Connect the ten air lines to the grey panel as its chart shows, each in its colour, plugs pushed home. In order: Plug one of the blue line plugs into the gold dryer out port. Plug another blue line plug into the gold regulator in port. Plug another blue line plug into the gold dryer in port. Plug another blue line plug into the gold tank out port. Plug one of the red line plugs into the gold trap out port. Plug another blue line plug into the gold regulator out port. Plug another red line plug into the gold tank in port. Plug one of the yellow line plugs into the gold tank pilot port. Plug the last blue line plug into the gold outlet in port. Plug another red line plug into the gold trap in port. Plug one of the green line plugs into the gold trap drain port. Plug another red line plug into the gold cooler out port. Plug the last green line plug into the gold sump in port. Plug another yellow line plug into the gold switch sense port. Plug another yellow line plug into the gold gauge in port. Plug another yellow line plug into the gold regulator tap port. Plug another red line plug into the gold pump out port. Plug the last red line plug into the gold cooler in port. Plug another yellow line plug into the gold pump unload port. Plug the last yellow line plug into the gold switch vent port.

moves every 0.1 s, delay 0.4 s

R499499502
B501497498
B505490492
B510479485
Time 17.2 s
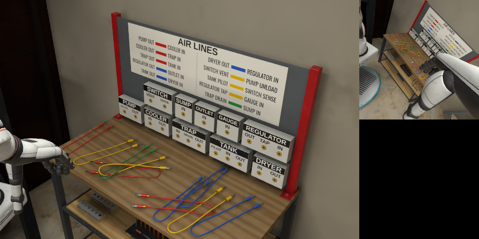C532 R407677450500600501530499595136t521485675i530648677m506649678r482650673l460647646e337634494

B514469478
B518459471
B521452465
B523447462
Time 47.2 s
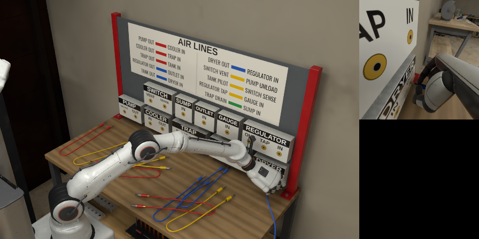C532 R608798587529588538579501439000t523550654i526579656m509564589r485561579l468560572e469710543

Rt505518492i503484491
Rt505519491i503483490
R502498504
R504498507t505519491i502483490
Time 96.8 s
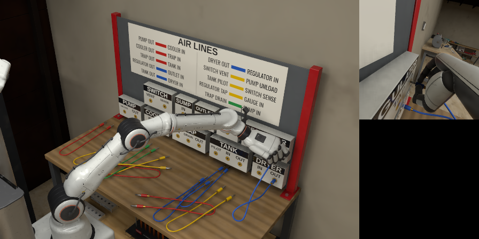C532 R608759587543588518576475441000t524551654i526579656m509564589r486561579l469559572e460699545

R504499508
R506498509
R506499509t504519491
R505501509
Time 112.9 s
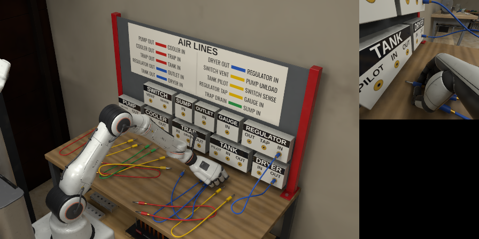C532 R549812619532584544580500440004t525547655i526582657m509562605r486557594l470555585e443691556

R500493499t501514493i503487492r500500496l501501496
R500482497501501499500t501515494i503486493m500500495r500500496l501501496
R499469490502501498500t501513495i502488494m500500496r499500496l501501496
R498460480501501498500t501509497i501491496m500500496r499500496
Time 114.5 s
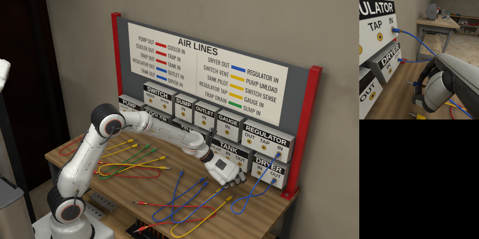C532 R568790585533587535572501431000t525550654i526578656m509564589r486560580l469559573e442682539

R506500511501499497500
hold
hold
Rt502510496i502490495r500501499l500501499
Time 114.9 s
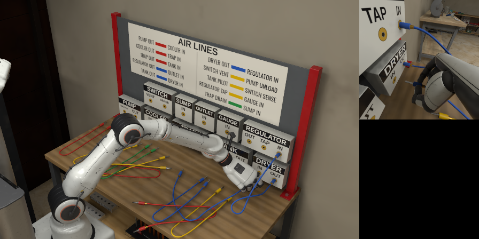C532 R584797588531588535573502431000t525550654i526578656m509564589r485560580l469559573e456694544

Rt501506498i501494498
Ri501494497
R498499500
hold
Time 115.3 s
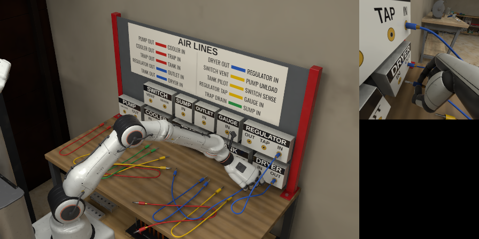C532 R587797592533587536573500432000t525550654i526578656m509564589r485561580l469559573e457696546

hold
hold
hold
R501498503500499500500
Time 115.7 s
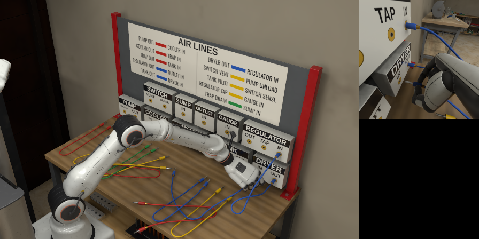C532 R587797592533587536573500432001t525549655i526578657m509564589r486561579l468560572e457696546

R503498506
R504499506500498500500
R504499505500497500500
R504498504t501507497
R503498504
R501499503500500500500
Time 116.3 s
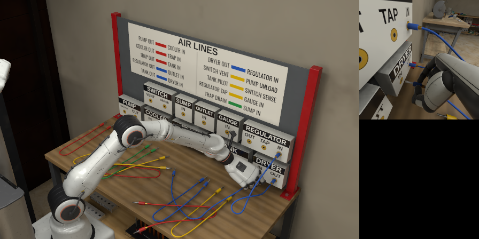C532 R587797593533587536574500433001t525549655i526578657m509564589r486561579l468560572e457696546

hold
hold
hold
hold
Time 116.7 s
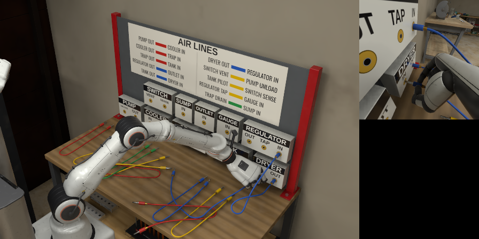C532 R589797596531587537576501435001t525549655i526578657m509564589r486561579l468560572e458698547

hold
R500498502
R501497504
R502498506
R503499505
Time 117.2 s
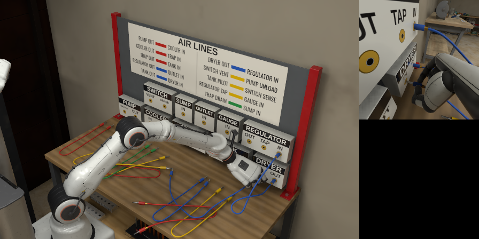C532 R589797596531587537576501435001t525549655i526578657m509564589r486561579l468560572e458698547

R503499503i501493496
R502499502t502509497i502491496
Rt503510496i502490495
Rt503512495i502489494
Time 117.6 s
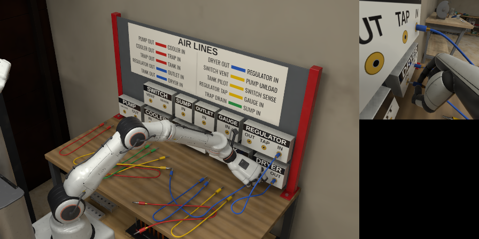C532 R590797598531588537576501434001t525549655i526578657m509564589r486561579l468560572e459699548

Rt502513494i502488493
Rt503515493i503486492
Rt503517492i503484491
Rt503519491i503483490
